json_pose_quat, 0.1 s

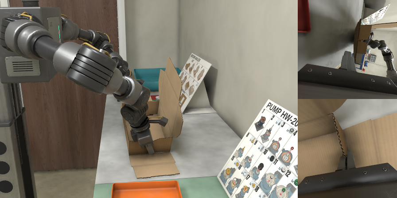R 496 -249 23, 28 33 -90, 8 -95 -32, 2. L 437 148 108, 15 -89 -43, -12 -45 89, 0. Base. Camera 402 -1291 536, 8 96 -28, 100 -9 -2
{"right": {"position": [0.496, -0.249, 0.023], "rotation": [0.165, -0.975, -0.014, -0.148], "gripper": 0.002}, "left": {"position": [0.437, 0.148, 0.108], "rotation": [0.526, 0.845, -0.012, 0.095], "gripper": 0.000}, "base": [0.000, 0.000, 0.000]}

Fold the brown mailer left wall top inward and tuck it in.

{"right": {"position": [0.495, -0.249, 0.020], "rotation": [0.168, -0.975, -0.014, -0.146], "gripper": 0.000}, "left": {"position": [0.444, 0.109, 0.089], "rotation": [0.526, 0.845, -0.011, 0.096]}}
